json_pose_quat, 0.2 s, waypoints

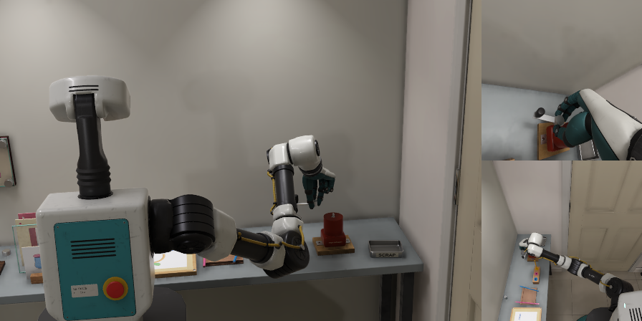R 575 -531 135, 0 1 -100, 85 -53 0, 13, tips 15 32 124, 24 61 125, 6 59 124, -10 42 56, -22 42 51. Base. Camera -1294 -213 992, 93 -6 -36, -8 -100 -4
{"arm": {"position": [0.575, -0.531, 0.135], "rotation": [0.004, -0.873, -0.487, -0.004], "gripper": 0.013, "thumb": [0.015, 0.032, 0.124], "index": [0.024, 0.061, 0.125], "middle": [0.006, 0.059, 0.124], "ring": [-0.010, 0.042, 0.056], "little": [-0.022, 0.042, 0.051]}, "base": [0.000, 0.000, 0.000]}

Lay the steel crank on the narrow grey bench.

{"arm": {"position": [0.599, -0.484, 0.118], "rotation": [0.002, -0.888, -0.459, -0.002], "gripper": 0.000, "thumb": [0.018, 0.057, 0.114], "index": [0.021, 0.048, 0.120], "middle": [0.005, 0.048, 0.119], "ring": [-0.011, 0.042, 0.057], "little": [-0.021, 0.042, 0.051]}}
